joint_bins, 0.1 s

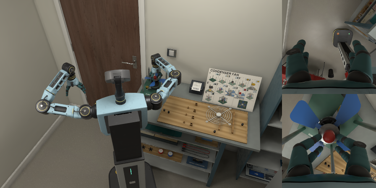R joints 98 51 -98 73 -85 89 -78, 558 -352 149, 0 0 -100, 15 -99 0, 34, tips 18 -25 131, 19 25 131, -19 25 131, -19 -25 131. L joints 126 80 -91 121 -66 115 -43, 339 322 313, 0 0 -100, 0 -100 0, 112, tips 19 66 131, 19 -66 131, -19 -66 131, -19 66 131. Torso joints 733. Base. Camera -994 19 1457, 72 -11 -69, -18 -98 -4

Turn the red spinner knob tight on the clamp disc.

126 126 130 123 127 129 81 78 128 128 128 128 128 128 128 128 128 128 128 128 128 128 128 128 128 128 128 255 128 128 128 128 128 128 128 128 128 128 128 128 129 128 128 128
